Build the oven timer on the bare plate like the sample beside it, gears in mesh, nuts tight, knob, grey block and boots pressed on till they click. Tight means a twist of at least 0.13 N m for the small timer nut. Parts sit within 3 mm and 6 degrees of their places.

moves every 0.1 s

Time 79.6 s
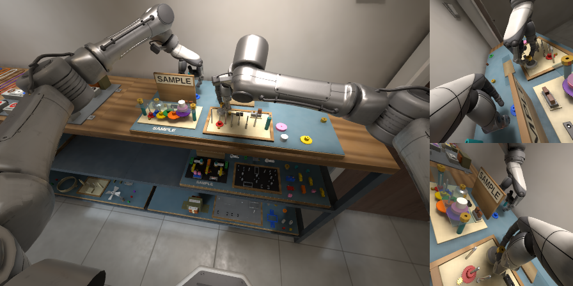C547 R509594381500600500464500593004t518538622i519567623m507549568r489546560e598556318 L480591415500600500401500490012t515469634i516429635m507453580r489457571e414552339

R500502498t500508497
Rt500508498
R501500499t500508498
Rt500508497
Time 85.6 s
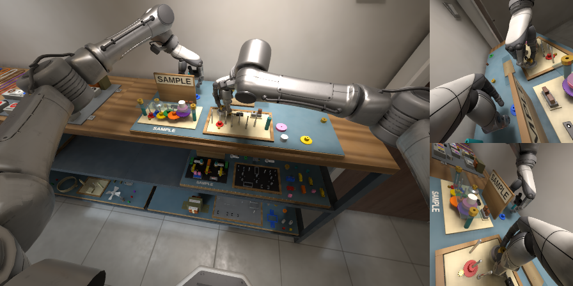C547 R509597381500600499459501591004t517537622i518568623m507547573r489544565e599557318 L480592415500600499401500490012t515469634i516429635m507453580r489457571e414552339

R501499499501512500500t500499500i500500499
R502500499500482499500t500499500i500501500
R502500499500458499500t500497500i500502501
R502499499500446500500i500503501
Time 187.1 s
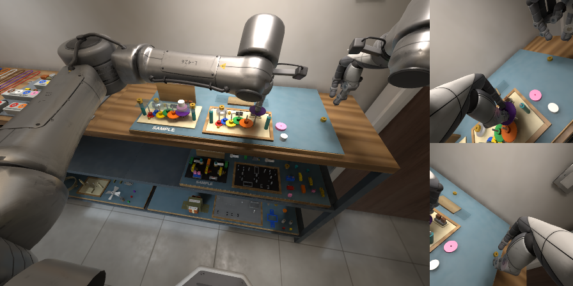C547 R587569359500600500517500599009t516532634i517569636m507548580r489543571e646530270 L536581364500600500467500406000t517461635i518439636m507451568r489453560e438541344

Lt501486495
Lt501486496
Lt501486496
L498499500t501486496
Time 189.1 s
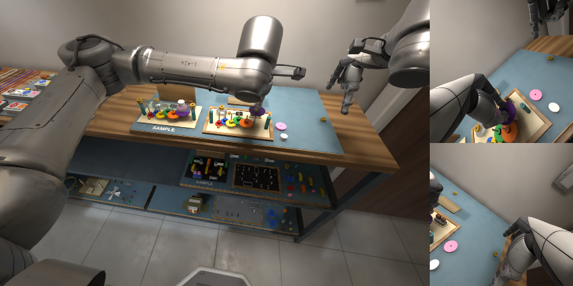C547 R587569359500600500517500599074t509490633i516612634m507548581r489543571e646530270 L535582365500600500467500406000t517461634i518439636m507451568r489453560e437542345

L499502500
L499502499
L499502499
hold
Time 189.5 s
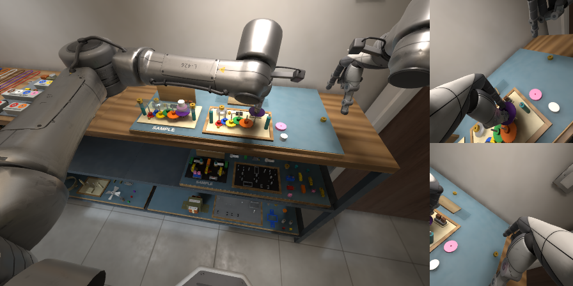C547 R587569359500600500517500599074t509490633i516612634m507548581r489543571e646530270 L535583365500600500467500406000t517461634i518439636m507451568r489453560e437543345

hold
hold
L498501499
L498508499
L499516499t501490497i501511496
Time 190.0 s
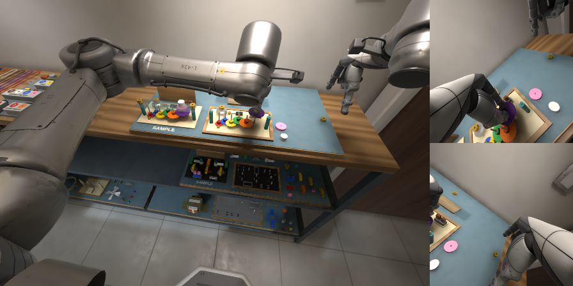C547 R587569359500600500517500599074t509490633i516612634m507548581r489543571e646530270 L535584365500600500467500405000t517461634i518439636m507451568r489453560e437544345

L499519499t500497499i500504499
L499516499t500501500i500499500
L499510499
Li500499500
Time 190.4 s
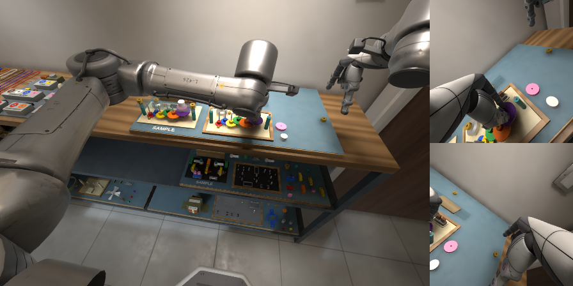C547 R587569359500600500517500599074t509490633i516612634m507548581r489543571e646530270 L535591365500600500467500406003t516463635i517438636m507451568r489453560e437549345

Lt500501500i500499500
L498497499t500503500i500497500
L498487499t499507499i499493499m500501503r500502503
L497476501i499493499m500500505r500503507
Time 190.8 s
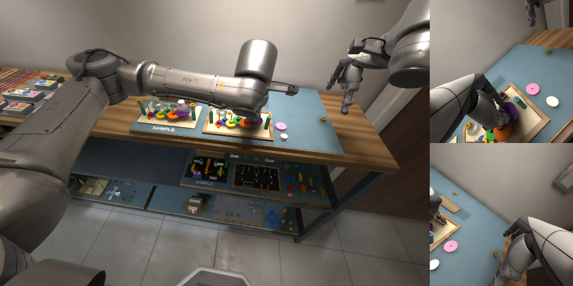C547 R587569359500600500517500599074t509490633i516612634m507548581r489543571e646530270 L535589365500600500467500406007t516466634i517435636m507452568r489453561e437548345

L491470510500499500500t499503500i499495500m500501508r500503507
R498499499t501504501i500494501 L482472521500497500500m500500505r500501506
R495501499500501500500t501507501i500491501 L475484530500496500500t500503500i500496500m500499504r500500504e481489497
R492504500500503500500t502509501i500489501 L470498535501496500500t499506500i500494500m500500502r500500503
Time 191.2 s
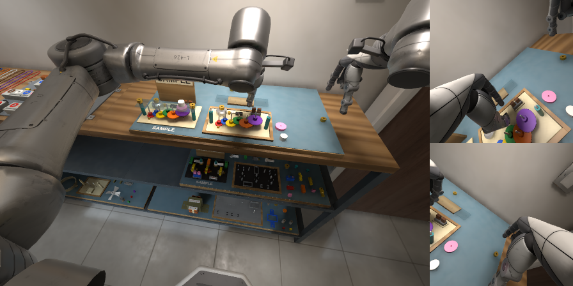C547 R586569359500600500517500599067t509494634i517606635m507548581r489543571e646530271 L529579373500600500470500404014t515470634i516428636m507452576r489456569e432541344

R490506500500505499500t502510500i500490500 L468508537501495500500t499509500i500491500m500500502
R488507499500507499500t502510500i500490498e494500514 L469511537501495499500t498510500i499490500m500500502
R487509499500507500500t502509497i500490494e492501516 L470512537501495499500t498511500i499489500m500500502
R486510498500507500500t502509494i500490491e492505517 L470512536501495500500i500493500m500501503
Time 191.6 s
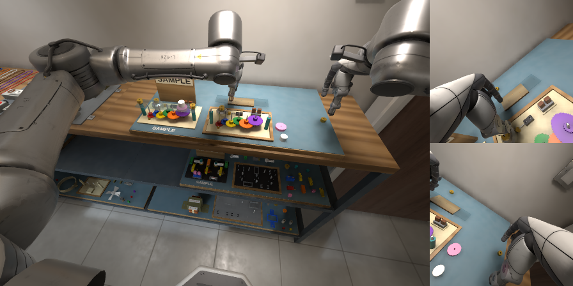C547 R582573359500600500526500597047t511507634i517592633m507548581r489543571e644531276 L516584389500600500477501403031t513482634i516416636m507452578r489456571e423544342

R486511498500508500500t503509491i500490490 L470514535501496500500
R485509499500508500500t502509491i499496495 L472513533502496500500
R485509499500508500500t501504495i500497497 L478513525502496500500
R486509499500508500500t501503497 L485512516
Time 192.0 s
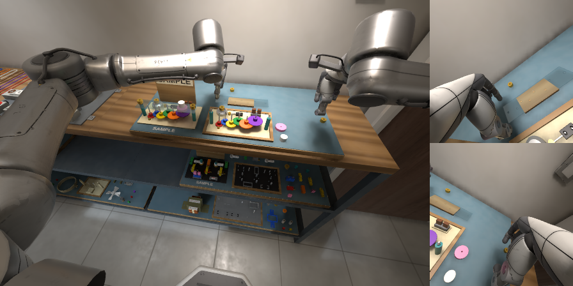C547 R576578359500600500537500593031t514518623i516583624m507548581r489543571e640534283 L506590403500600501483501401037t513486634i516413636m507453580r489456571e418548341

R486510499500507500500 L493507508
R486510499500507500500t500500502i500499500
R486509499500508499500t499502503i500496500m500499498r500500499
R486509499500508499500t500501499i500500501m500499500r500500501
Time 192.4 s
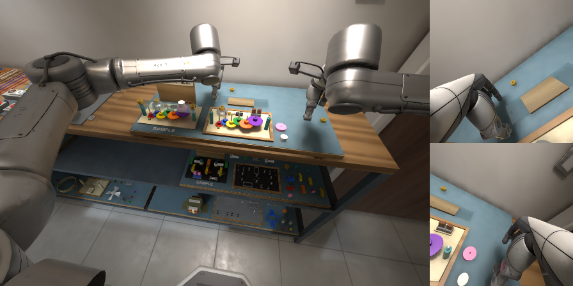C547 R570583359500600500547500588029t514518624i517580623m507547580r489543571e635537290 L504592405500600502484502401037t513486634i516413636m507453580r489456571e418550341

R486510499500507500500t500502499i500498500m500500499r500501500
R486511499500507500500t500500498i500502500m500500501r500500501
R487511498500508500500t500500499
R487511499500507500500
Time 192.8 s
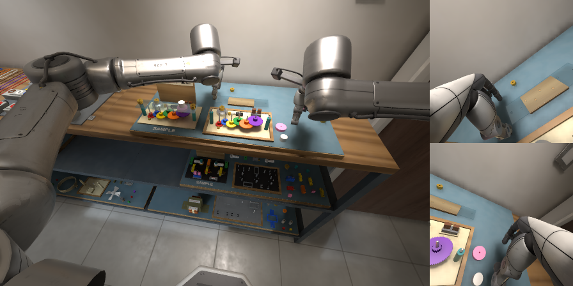C547 R565588358500600500557500582028t515520622i517581623m507547580r489543572e630540296 L504592405500600502484502401037t513486634i516413636m507453580r489456571e418550341

R488510499500506500500e487502513
R490509499500505500500e490498510
R494507499500503500500e493495506
R496506498500502500500e495495504
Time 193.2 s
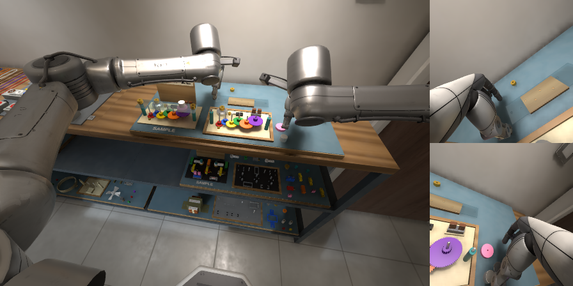C547 R561591358500600500562500578028t515520622i517581623m507547580r489543572e626540300 L504592405500600502484502401037t513486634i516413636m507453580r489456571e418550341

hold
R499500499
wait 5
R500499499 L500499498
hold
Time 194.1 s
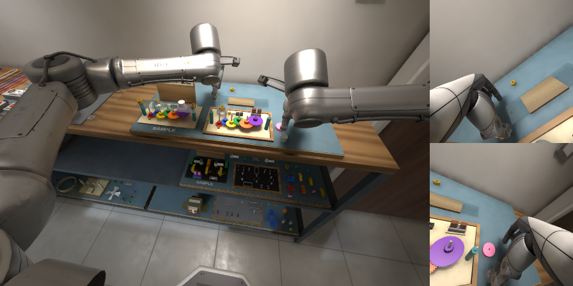C547 R560593358500600500563500577028t515520622i517581623m507547580r489543572e625539301 L504592405500600502484502401037t513486634i516413636m507453580r489456571e418550341

hold
hold
R497504507
R495510514
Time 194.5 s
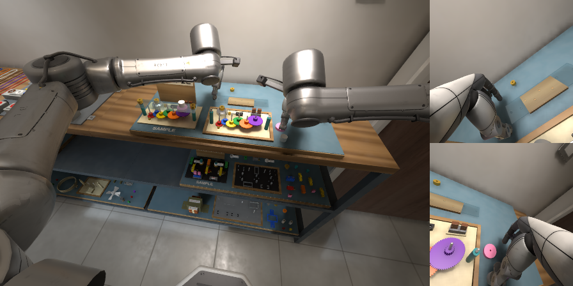C547 R560594361500600500563500577028t515520622i517581623m507547580r489543572e625539302 L504592405500600502484502401037t513486634i516413636m507453580r489456571e418550341

R496515512
R497517506
R499518501
R500516499
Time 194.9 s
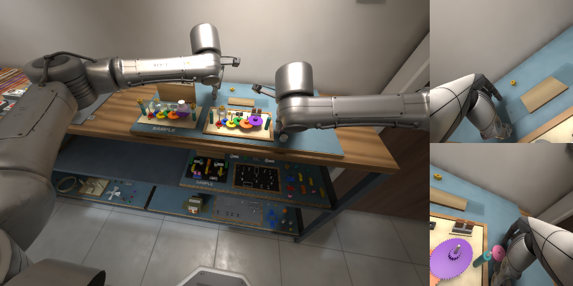C547 R559601363500600500563500577028t515520622i517581623m507547580r489543572e623544304 L504592405500600502484502401037t513486634i516413636m507453580r489456571e418550341

R500509498
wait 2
Rt500501500i500498500
Rt501505500i501495500
hold
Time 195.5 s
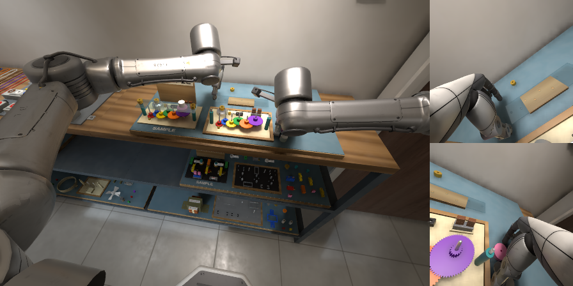C547 R559603363500600500563500577026t515521622i517580623m507547580r489543572e623546304 L504592405500600502484502401037t513486634i516413636m507453580r489456571e418550341

Ri501495500
Rt501504500i500495500
Rt501504500i500495500
Rt500501500i500498500
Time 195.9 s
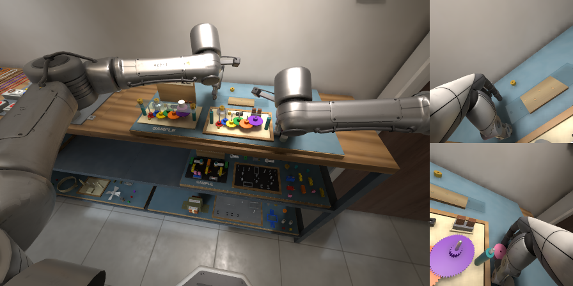C547 R559603363500600500563500577019t516526622i517575624m507547580r489543572e623546304 L504592405500600502484502401037t513486634i516413636m507453580r489456571e418550341

Rt500502499i500497499m500500499r500500499
Rt500505499i501494498m500500497r500500497
Rt500508498i501492497m500500496
Rt500508498r500500497
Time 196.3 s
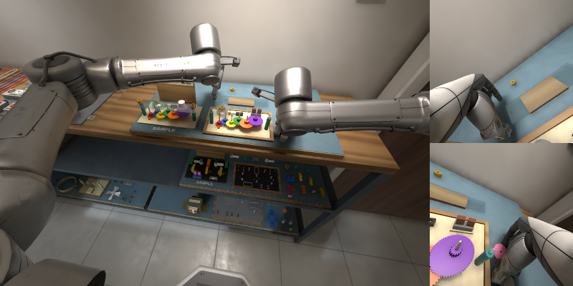C547 R559603363500600500563500577018t516526622i518573623m507547578r489543569e623546304 L504592405500600502484502401037t513486634i516413636m507453580r489456571e418550341

Rt500509498i501492497m500500497r500500497
Rt500509499i501492498m500500497r500500497
Rt500506499i501495499m500500497r500500497
Rt500503500i501497500m500500497r500501497
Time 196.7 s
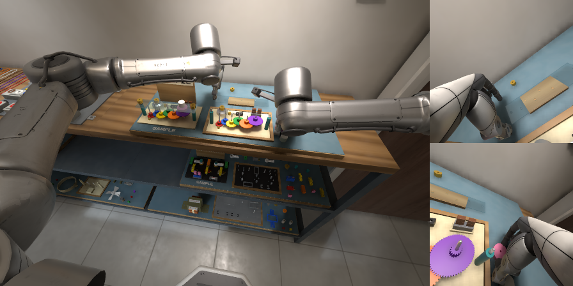C547 R559603363500600500563500577017t516527622i517573623m507547574r489543566e623546304 L504592405500600502484502401037t513486634i516413636m507453580r489456571e418550341

Rt500503499m500500497
R500498500t500503499i500496499m500501498
R499490499t500504499r500501499
R498479499e498487501
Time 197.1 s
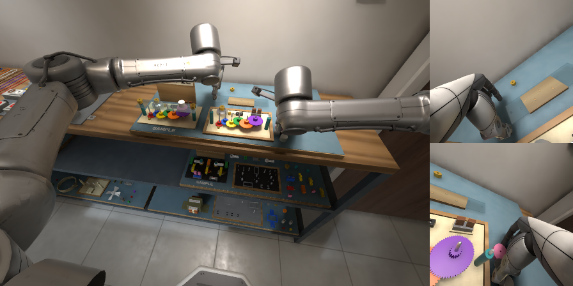C547 R559602363500600500563500577018t516526622i517574624m507548571r489545563e623545304 L504592405500600502484502401037t513486634i516413636m507453580r489456571e418550341

R493466499500498500500e495478502
R486459499500495500500
R474461500500492500500
R464468501500489500500
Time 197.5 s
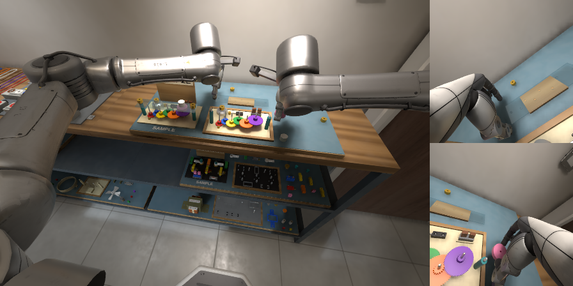C547 R553587363500600500558500581018t516526622i517574624m507548571r489545563e620535305 L504592405500600502484502401037t513486634i516413636m507453580r489456571e418549341

R457479501500486500500
R457489501500486500500
R469503500500490500500t500504499e482501512
R484513499500495500500t500504499
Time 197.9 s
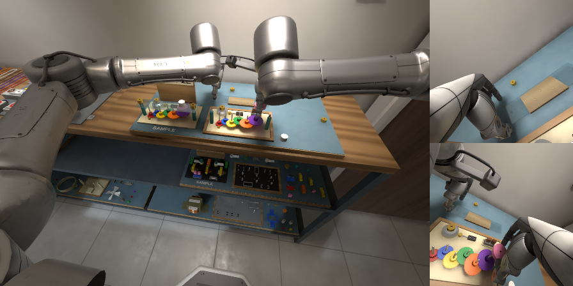C547 R538581364500600500544500590018t516526622i517574624m507548571r489545563e611533311 L504592405500600502484502401037t513486634i516413636m507453580r489456571e418549341

R495511499t500504499
Rt500504500
Rt500504500
Rt500504500
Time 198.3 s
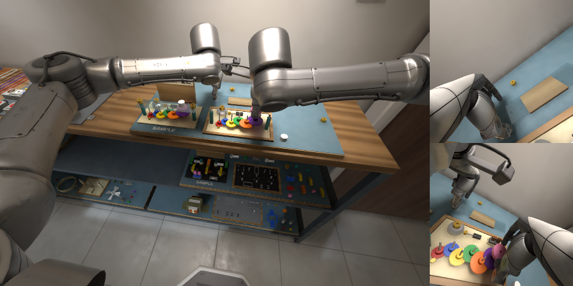C547 R535585364500600500541500591018t516526622i517574624m507548571r489545563e610535312 L504592405500600502484502401037t513486634i516413636m507453580r489456571e418549341

Rt500504499
R502500499
R503501499
R503502499
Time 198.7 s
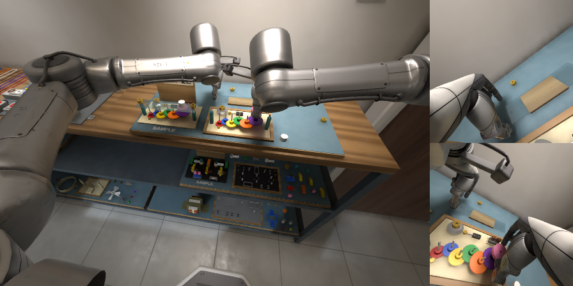C547 R536586364500600500541500591018t516526622i517574624m507548571r489545563e610535312 L504592405500600502484502401037t513486634i516413636m507453580r489456571e418549341

R501502499
R500502499t500504499
R500501499t500504499
R500501499t500504499
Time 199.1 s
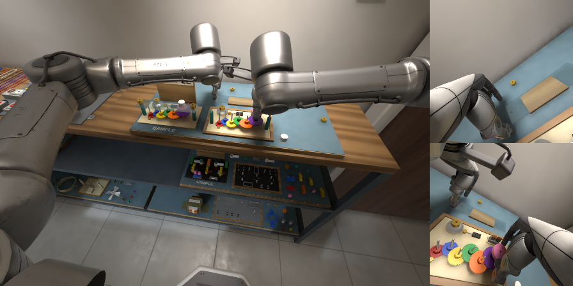C547 R536587364500600500541500591018t516527622i517574624m507548571r489545563e611536312 L504592405500600502484502401037t513486634i516413636m507453580r489456571e418549341

Rt499504499
Rt499504499
Rt499504499
Rt499504499
R500504499t499504499
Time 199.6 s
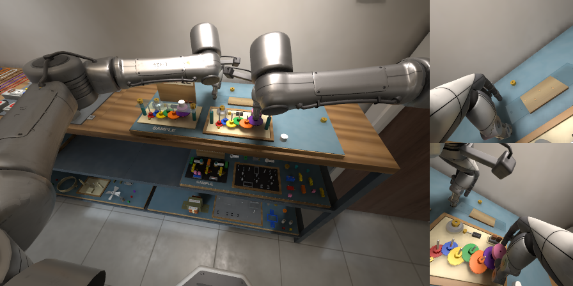C547 R536587364500600500541500591018t516527622i517574624m507548571r489545563e611536312 L504592405500600502484502401037t513486634i516413636m507453580r489456571e418549341

R500509499t499503499i500497499
R500511498t500501500i500499500
R500510498t500499500i500501500
hold
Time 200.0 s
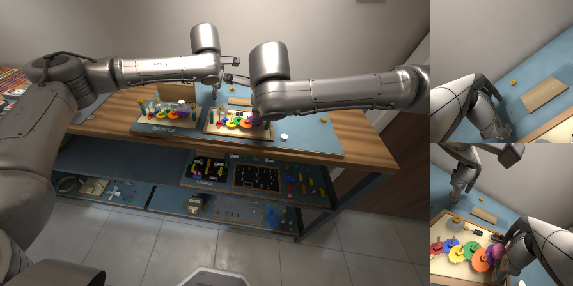C547 R536591364500600500541500591019t516526622i517575624m507548571r489545563e611539312 L504592405500600502484502401037t513486634i516413636m507453580r489456571e418549341

R500501499t500499500i500501500
Rt500499500
R500497499t500497500i500503500
R500488500500499500500t499494500i499506500m500499503r500499502
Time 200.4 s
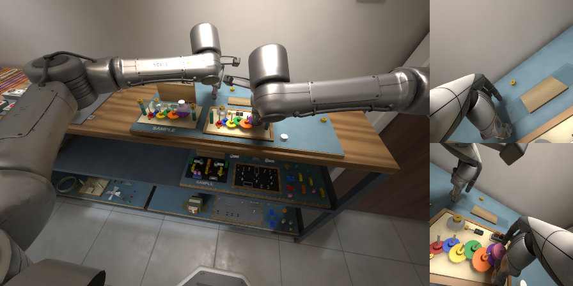C547 R536592364500600500541500591022t515524622i517577624m507548571r489545563e611539312 L504592405500600502484502401037t513486634i516413636m507453580r489456571e418549341

R502477503t499495500m500499506r500499505
R506471512501497500500m500500506r500499506
R509472520501495500500m500500505r500499505
R510484521500495500500m500500503r500500503
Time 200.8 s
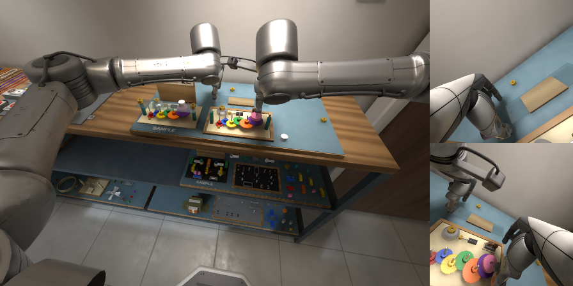C547 R538581369500600500537500593029t515519622i516582624m507547578r489544569e612534311 L504592405500600502484502401037t513486634i516413636m507453580r489456571e418549341

R508497517500496500500m500500502r500500502
R504502509e502500499
Rm500500501e500499500
hold
